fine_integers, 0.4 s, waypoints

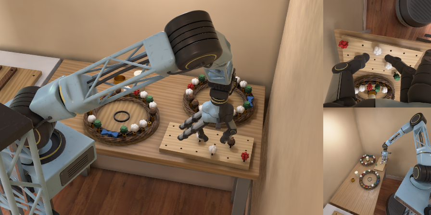R 621 -290 116, 0 0 -100, -47 88 1, 42, tips 0 -34 176, 30 125 157, 0 32 178, -30 125 157. Base. Camera -499 -821 1271, 63 44 -64, 57 -82 1
62055,-29001,11628,7591,-30450,-68,4215,0,-3369,17614,3034,12495,15680,0,3176,17793,-3034,12480,15690,0,0,0

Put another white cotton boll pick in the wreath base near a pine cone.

62070,-28921,6359,7595,-30451,-62,4208,0,-3359,17622,3034,12410,15682,0,3159,17795,-3034,12469,15708,1,0,3
